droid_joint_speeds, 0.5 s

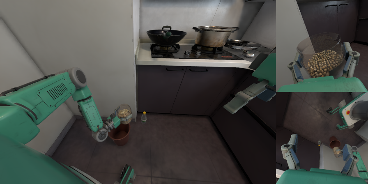R joints 139 33 63 114 -52 -79 25, 399 -168 916, 0 0 -100, -67 74 0, 116. L joints 82 32 17 110 134 -99 -28, 473 297 560, 97 -23 -2, -23 -97 0, 106. Torso joints 95. Base. Head 24 40. Camera 120 36 1108, 70 31 -65, 41 -91 0

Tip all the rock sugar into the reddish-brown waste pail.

[0.00, 0.00, 0.00, 0.00, 0.00, 0.00, 0.00, 0.00, -0.86, -0.08, 0.47, -1.04, -0.04, 0.19, 0.83, 0.17, 0.001, 0.000, 0.000, 0.000, 0.00, 0.00]
